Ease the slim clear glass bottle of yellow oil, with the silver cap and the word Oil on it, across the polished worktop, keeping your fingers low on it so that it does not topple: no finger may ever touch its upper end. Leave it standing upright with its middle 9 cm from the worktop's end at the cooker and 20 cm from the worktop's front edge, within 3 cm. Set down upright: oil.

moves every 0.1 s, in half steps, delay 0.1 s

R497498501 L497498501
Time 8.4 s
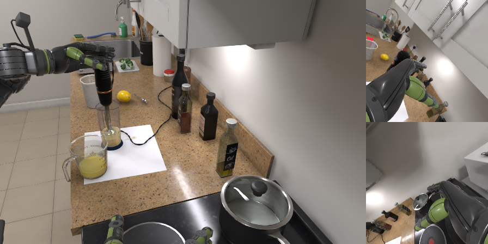C531 R495576307518534592598501481096t515488623i521606624m504606625r487607622l472604602e441623228 L451561429598519504503504400096t515512623i521394624m504394625r487393622l472396602e365588457

R497492501 L498492499
R498478499e500482500 L498480499e500482500
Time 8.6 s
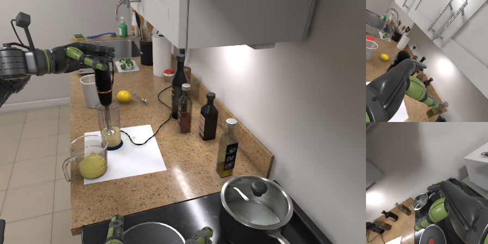C531 R495576308518534592598501481096t515488623i521606624m504606625r487607622l472604602e441623228 L451561430598519504503504400096t515512623i521394624m504394625r487393622l472396602e365588457

R498462499e498466499 L498464499e500466500
R496450501e501456503 L496450501e500456500
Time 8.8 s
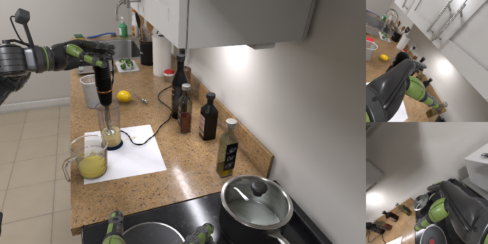C531 R495573307518534592598501481096t515488623i521606624m504606625r487607622l472604602e442621228 L451558429598519504503504400096t515512623i521394624m504394625r487393622l472396602e366586457

R497450501e503454503 L496448501e501456498
R497454501e501458503 L497454501e501460498
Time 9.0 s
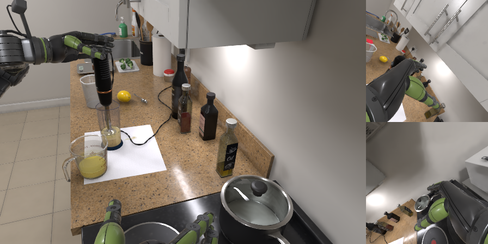C531 R494568308518534592598501481096t515488623i521606624m504606625r487607622l472604602e442616228 L451553429598519504503504400096t515512623i521394624m504394625r487393622l472396602e366581457

R498462499e500466500 L498464499e500464500
R498464499e498466499 L498466499e499464502
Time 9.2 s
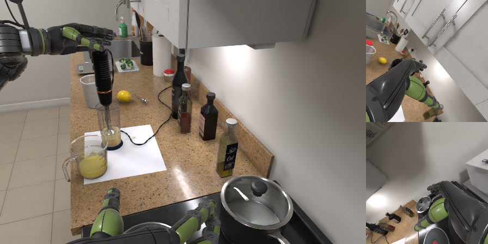C531 R495563308518534592598501481096t515488623i521606624m504606625r487607622l472604602e442611229 L451548430598519504503504400096t515512623i521394624m504394625r487393622l472396602e366577457

R497472501e492468493 L497472501e499466504
R496486501 Le497482503
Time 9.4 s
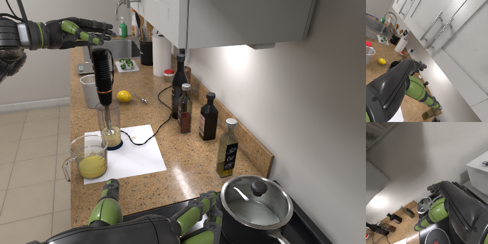C531 R495559307518534592598501481096t515488623i521606624m504606625r487607622l472604602e442608229 L451545429598519504503504400096t515512623i521394624m504394625r487393622l472396602e366573457

hold
hold
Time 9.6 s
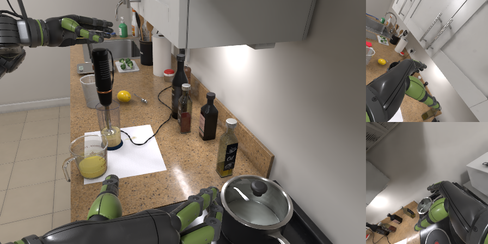C531 R495559308518534592598501481096t515488623i521606624m504606625r487607622l472604602e441605228 L451544430598519504503504400096t515512623i521394624m504394625r487393622l472396602e365570457

L496494499
hold
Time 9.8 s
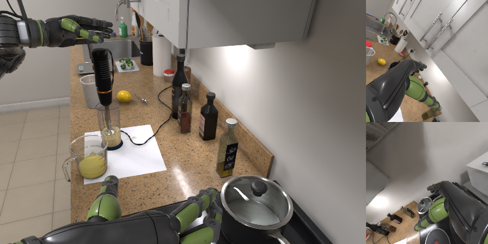C531 R495559308518534592598501481096t515488623i521606624m504606625r487607622l472604602e441606228 L451544430598519504503504400096t515512623i521394624m504394625r487393622l472396602e365570457

L499500497t500499500i500501500r500503500l500502501
L505512493501500504500t500490503i500505502m500503501
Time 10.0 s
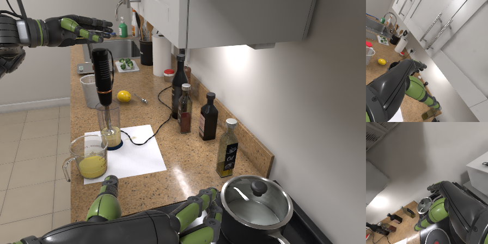C531 R495559307518534592598501481096t515488623i521606624m504606625r487607622l472604602e441605228 L451544429598519504503504400096t515512623i521394624m504394625r487393622l472396602e365570457

L514526486504500508500t500497501i500502501m500503500
L525544479504500512500t500501500m500502500
